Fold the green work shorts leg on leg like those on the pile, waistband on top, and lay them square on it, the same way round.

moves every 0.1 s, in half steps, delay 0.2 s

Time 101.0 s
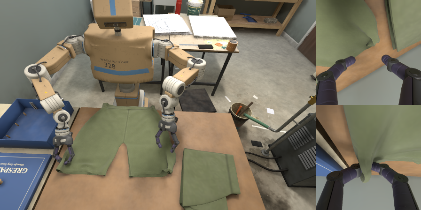C550 R388701321501574432600499501000t500492644i500508643e351632408 L514678333499585447580469448050t500534646i500467647e550617410

L469478541511530484500e473458498
L469478541511532484500t500501500i500499500e471458499
L467478542511532484500e469458500
R500498504500498500500 L467480542511532484500e468460501
L463482542511534484500e466460503
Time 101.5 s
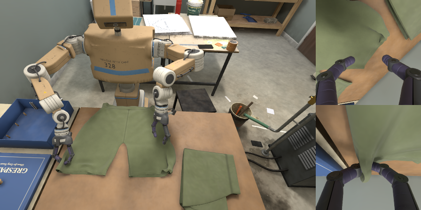C550 R388701321503573432600499502000t500492644i500508643e350632408 L506672343499590456556464426052t500535646i500466647e545605411

R499498503499498498500 L465484541512534485500t500501500i500499500e464462504
R499496503 L466486540510534486500e465464505
L466488540510534486500e468468506
R499494503498498501500 L466490540510532489500e469476503
L468490539510532489500i500499500
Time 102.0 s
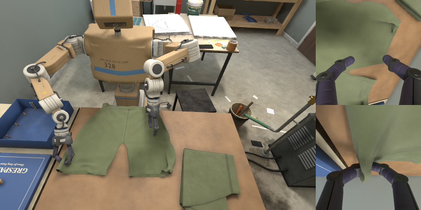C550 R388701321504573432600498504000t500492644i500508643e349633408 L497669353499593464526466410054t500536646i500465647e538594412

R498496501499498498500 L469492536510534489500
L469494534508534490500
R499498503 L472496534508532490500
R500498504500498500500 L474498533506532491500t500501500
Re502496499 L473498532506532491500
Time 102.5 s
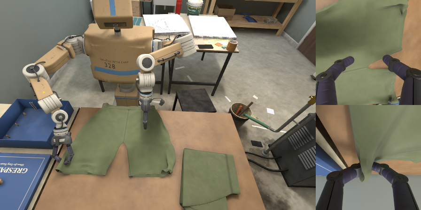C550 R388701321505573431600497505000t500492644i500508643e348633409 L488668362499596472494472404055t500536646i500465647e532589413

R499496503 L473498532506532491500
R501496502498498501500 L471498533506534491500
L473498532507534493500i500499500
R499496503499498498500 L473498532507532493500
L473500529506532494500
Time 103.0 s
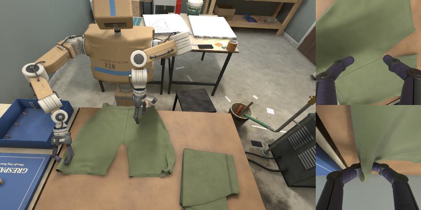C550 R388701321506572431600498507000t500492644i500508643e348632409 L480668371500598479461480410056t500537646i500464647e525587414

L472500530506534494500
R499496503500498500500 L473500532506532494500t500501500i500499500
L473500532506532494500
L473500529507532496500
R501496502497498499500 L472502530507534496500
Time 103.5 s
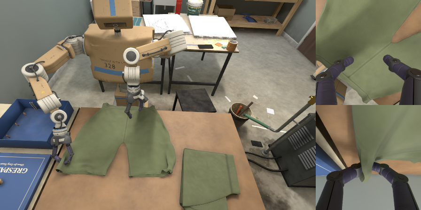C550 R388701321508572431600497508000t500492644i500508643e347632409 L473668378500599483438487423057t500537646i500464647e521586414

L472502530505534497500
L472504530505534497500e472494501
R502496503500498500500 L473504529505532497500
L472504527505532497500
L471506528505534497500
